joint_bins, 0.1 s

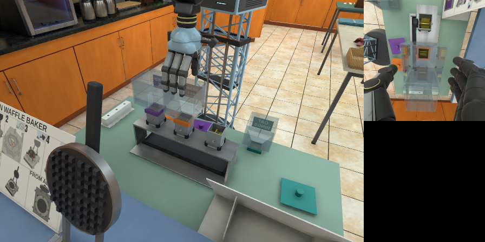R joints -44 44 -17 106 23 32 -4, 614 333 389, 0 0 -100, 96 27 0, 134, tips 0 -80 176, 30 77 178, 0 77 178, -30 77 178. Torso joints 784. Camera 1123 800 732, -58 -54 -61, -69 72 2

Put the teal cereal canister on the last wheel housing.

123 125 127 130 127 129 132 229 128 126 128 128 129 128 128 129 128 128 129 128 128
